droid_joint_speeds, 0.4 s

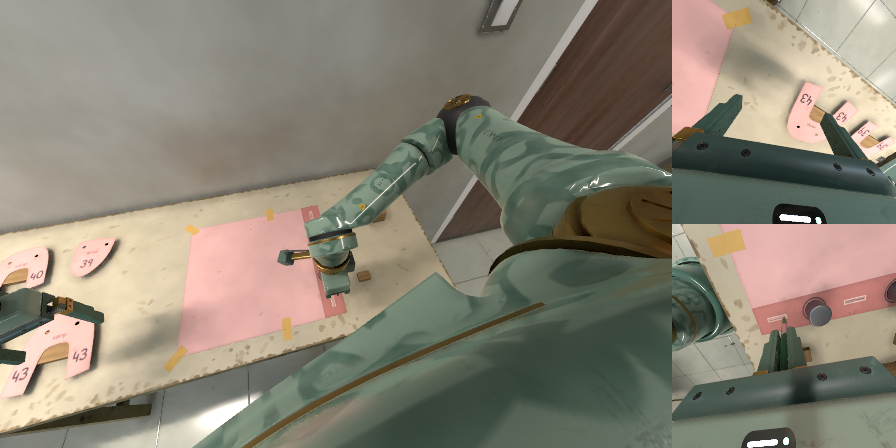R joints 81 39 -112 131 -147 89 1, 289 -143 80, 1 0 -100, 94 -33 1, 10. L joints 66 60 -70 100 108 -105 72, 458 339 139, 0 0 -100, 0 100 0, 110. Torso joints 373. Base. Head -33 54. Camera 115 -40 600, 49 -32 -81, -55 -84 0

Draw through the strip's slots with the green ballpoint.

[-0.02, -0.02, -0.02, 0.02, -0.05, 0.01, 0.04, 1.00, 0.00, 0.00, 0.00, 0.00, 0.00, 0.00, 0.00, 0.00, 0.000, 0.000, 0.000, 0.000, 0.00, 0.00]
